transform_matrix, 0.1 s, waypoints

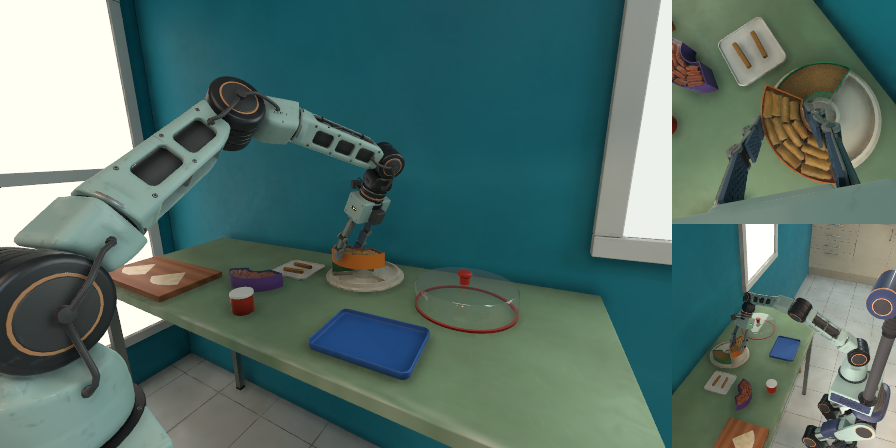R 666 117 100, 7 49 -87, 99 -15 0, 61. Base. Camera 21 -404 359, 73 64 -22, 65 -76 -5
matrix: 0.130 0.989 0.070 0.666 0.861 -0.148 0.487 0.117 0.492 -0.003 -0.871 0.100; gripper: 0.061
base: 0.000 0.000 0.000

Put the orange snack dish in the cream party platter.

matrix: 0.137 0.988 0.074 0.664 0.862 -0.155 0.482 0.117 0.487 -0.002 -0.873 0.060; gripper: 0.055
